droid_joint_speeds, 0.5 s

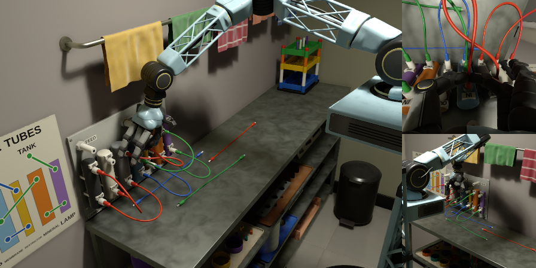R joints -2 68 55 88 -73 49 -16, 718 478 217, 17 15 -97, -15 98 13, 0, tips 0 -14 158, 30 95 176, 0 9 161, -30 96 176. Torso joints 744. Base. Camera -223 1161 867, 62 -63 -46, -73 -68 -4

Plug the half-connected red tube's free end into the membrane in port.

[0.00, 0.00, 0.00, -0.01, 0.00, 0.00, -0.01, 0.93, 0.000, -0.025, 0.007, 0.000, 0.051, -0.033, 0.000, 0.036, 0.009, 0.000, 0.053, -0.036, 0.000, -0.001, 0.000, 0.002]
